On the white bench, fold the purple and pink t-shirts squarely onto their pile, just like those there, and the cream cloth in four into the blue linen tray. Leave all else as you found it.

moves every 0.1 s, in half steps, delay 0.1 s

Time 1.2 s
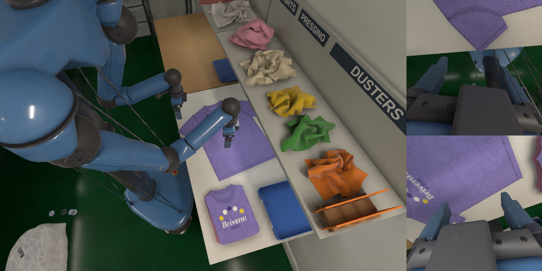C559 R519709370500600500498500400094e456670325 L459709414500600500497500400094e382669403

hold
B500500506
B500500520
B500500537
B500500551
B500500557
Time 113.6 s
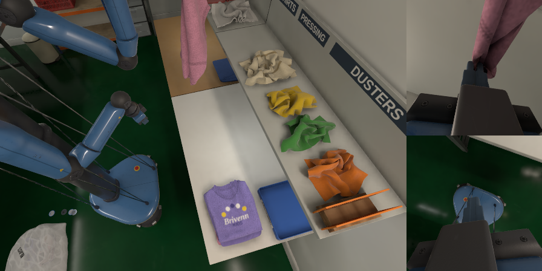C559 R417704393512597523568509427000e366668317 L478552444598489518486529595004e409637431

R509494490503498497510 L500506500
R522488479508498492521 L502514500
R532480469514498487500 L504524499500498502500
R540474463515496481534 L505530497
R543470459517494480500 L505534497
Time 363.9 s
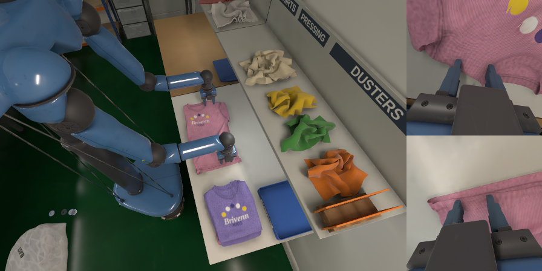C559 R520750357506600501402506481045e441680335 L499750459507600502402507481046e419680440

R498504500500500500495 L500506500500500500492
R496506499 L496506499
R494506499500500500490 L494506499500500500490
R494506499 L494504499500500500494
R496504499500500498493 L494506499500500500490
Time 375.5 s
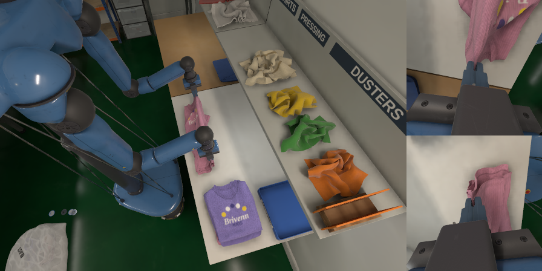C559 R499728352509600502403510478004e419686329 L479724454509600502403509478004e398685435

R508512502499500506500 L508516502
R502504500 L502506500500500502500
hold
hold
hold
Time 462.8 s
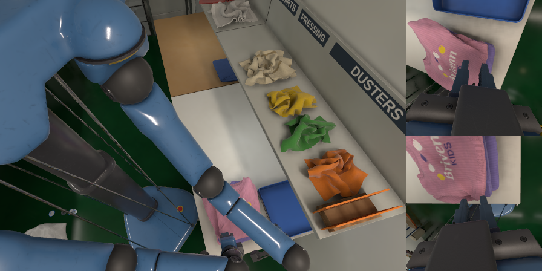C559 R512718261497591541516541410022e434656244 L549717269491592539515540409022e494649297

L518502562488500472514
L516504568487500470500
L518504570487500470505
L518504570488500472500
L518506570488500472503
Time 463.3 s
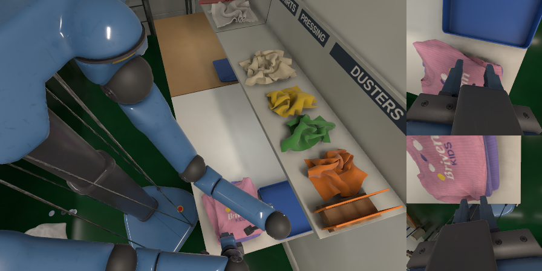C559 R511717262497591541517541410022e434656244 L554718285514595527523524406041e480662315

L518512579488502474500
L516516584487502478504
L513522580488504481500
L511528571488504483500
L506538551490502489500
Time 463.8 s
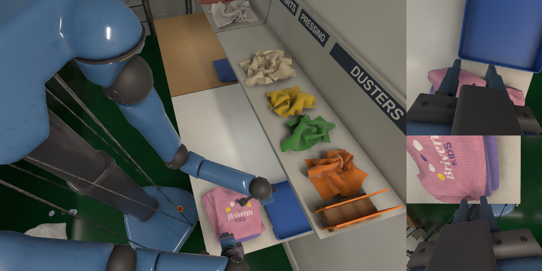C559 R511717261497591541516541410022e434656243 L559722307535592515525506403048e464668329

L501546531
L499546514
R500500500 L499538506500500500500
L499520504
L500506502
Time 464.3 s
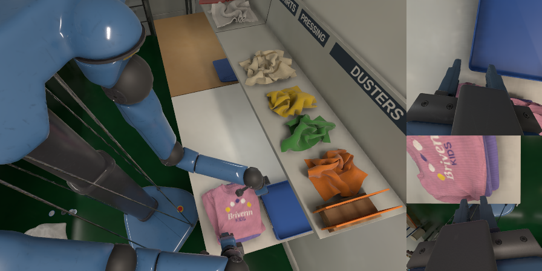C559 R511717261497591541516541410022e434656244 L560733315539591510524500403048e460668331

hold
hold
L494498499500500502500
L489498495
L483500494499500504500
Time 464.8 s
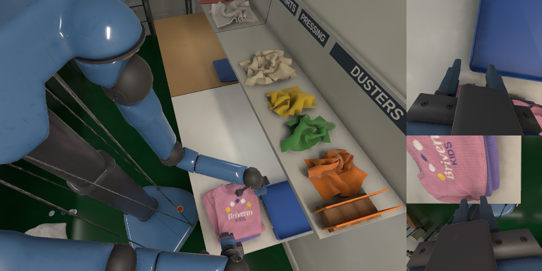C559 R511717262497591541516540410022e434656244 L559734315539592510524500403048e460668331

L479500495499500506500
L477498494499500506500
L477500494499500506500
L479500495499500506500
L481500495499500506500
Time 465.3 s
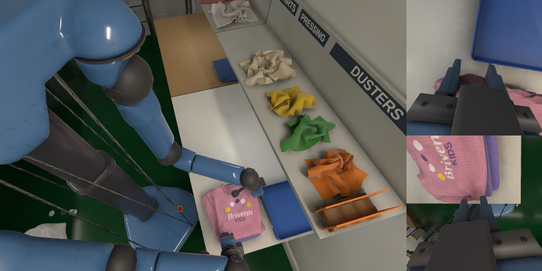C559 R511717262497591541516541410022e434656244 L553734314535593509524500403048e457668332

L484500496
L488500497500500502500
hold
hold
hold
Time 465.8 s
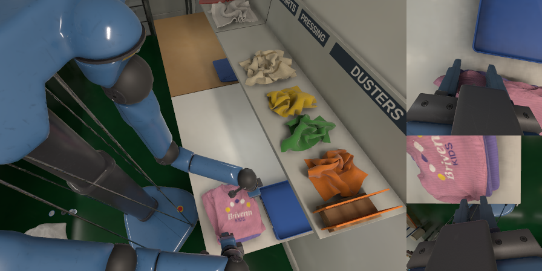C559 R511717262497591541516541410022e434656244 L550734313532594508524500403048e456669333

hold
L510486502501500496500
L516470504502500492500
L504454501501500494500
L490442498501500496500
L476446496500500500500
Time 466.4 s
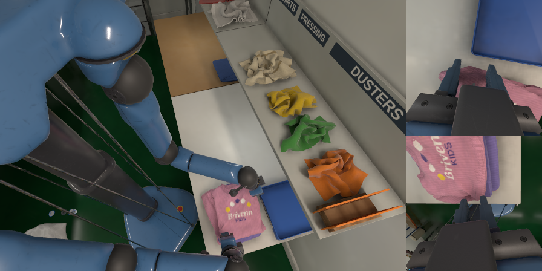C559 R511718262497591541516541410022e434656244 L551726313536593509524500403048e455669333

L465458493497500505497
L451470490493502511497
L439480487492502515500
L431486487492500517500
L427492486490500516500
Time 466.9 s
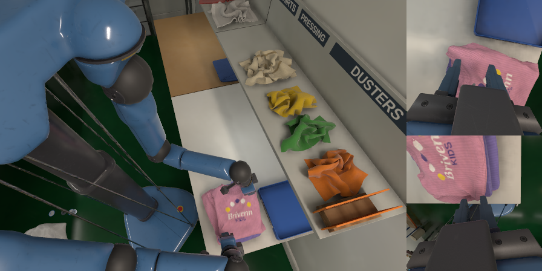C559 R511717262497591541516541410022e434656244 L538717311528596504523497403048e448669335

L429500486491500518500
L435508488493500519496
L441516489496502517500
L447520491496502516500
L460518494497500514500
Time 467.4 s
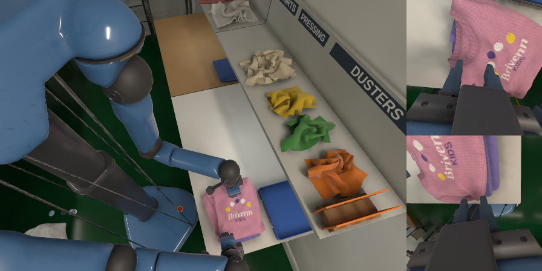C559 R511717262497591541516541410022e434656244 L521718308514599498523495403041e440668339

L472514495498500510500
L484508498
L494502499500500502500
hold
hold
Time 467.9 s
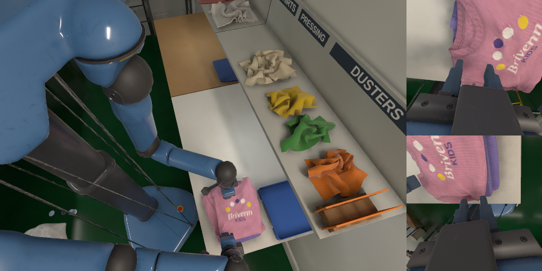C559 R511717262497591541516541410022e434656244 L515721307506600497524495403041e437667340

L498508500500500502500
L496516499501500502500
L494524499503500505500
L492530498502500507500
L494532499502500507500
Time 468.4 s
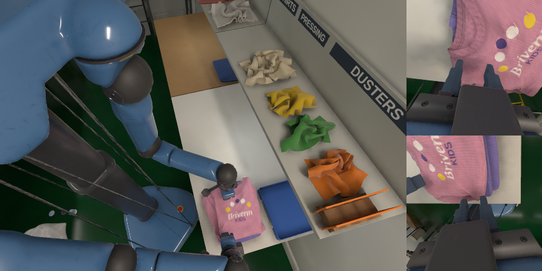C559 R511717262497591541516540410022e434656244 L514725307503600498524497403041e438668340

L496532499503500505500
L498532500503500505500
L500528500
L500520500500500502500
L500514502500500502497
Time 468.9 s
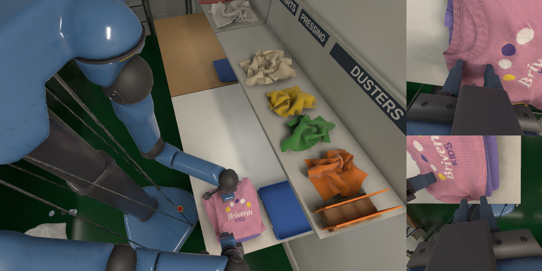C559 R511717262497591541516541410022e434656244 L513734306499600500524501403041e441668339

L500506502500500500509
hold
L498500500
hold
hold
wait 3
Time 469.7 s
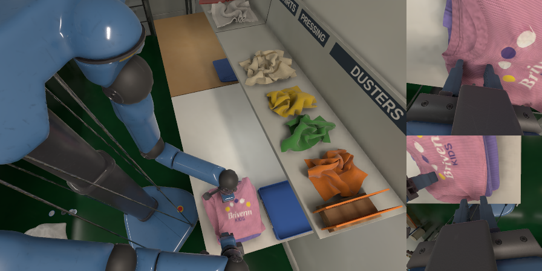C559 R511717262497591541516541410022e434656244 L513735307499600500524500403040e441668338

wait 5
L500502500
hold
L500500500
hold
hold
L496500501
L490500500500498500500
L486500499
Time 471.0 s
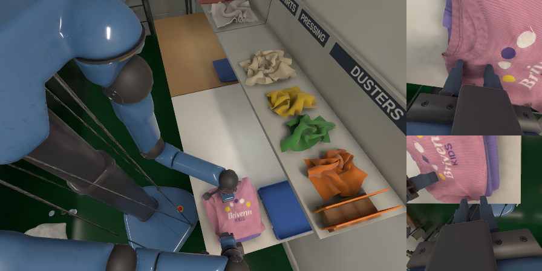C559 R511717262497591541516541410022e434656244 L513735307499600500524500403040e441668339

L482500498500498502500
L480500497500498502500
L480500497500498500500
L482500498500498500500
L484500496
